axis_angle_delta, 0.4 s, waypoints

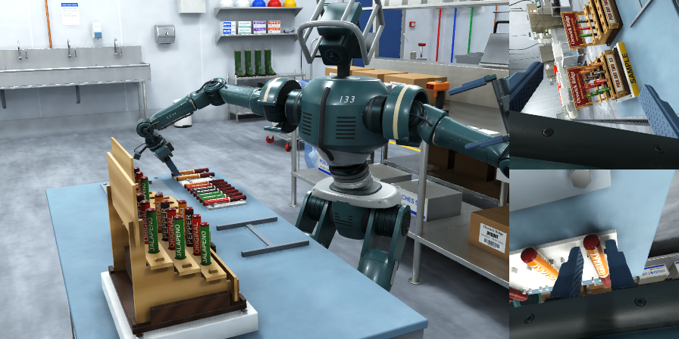R 84 -683 21, -43 25 -87, -50 -87 0, 27. L 345 445 367, 28 -90 -34, 14 39 -91, 110. Base. Camera 1508 763 567, -77 -58 -26, -59 80 -2

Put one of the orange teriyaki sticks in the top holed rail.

right position: 0.0 0.0 -0.5; rotation: -0.76 -0.63 0.17 0.1; gripper: 1.4
left position: 0.0 0.0 0.0
base: 0.0 0.0 0.0
